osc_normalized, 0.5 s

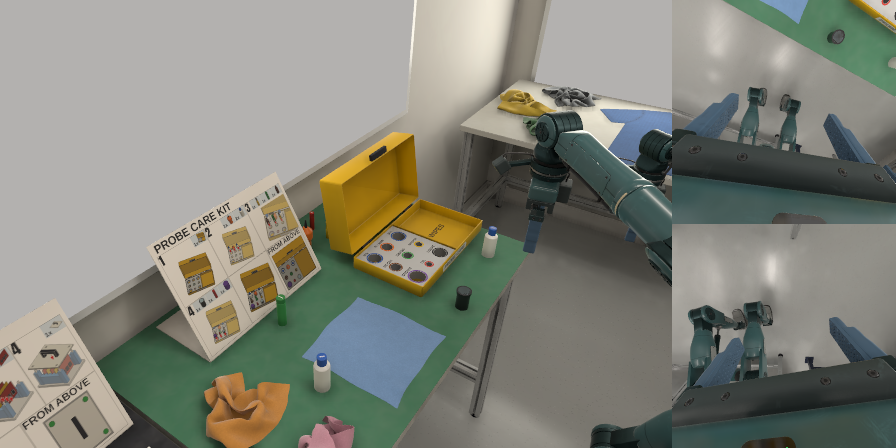R 267 -346 1022, 0 -1 -100, 2 -100 1, 110. L 480 1 1163, 0 0 -100, 0 -100 0, 110. Base. Camera 489 944 1753, 33 -76 -56, -92 -40 0

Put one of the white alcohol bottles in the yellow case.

[0.000, 0.000, 0.000, 0.000, 0.000, 0.000, -1.00, 0.000, 0.000, 0.000, 0.000, 0.000, 0.000, -1.00, 0.231, 0.031, -0.035]
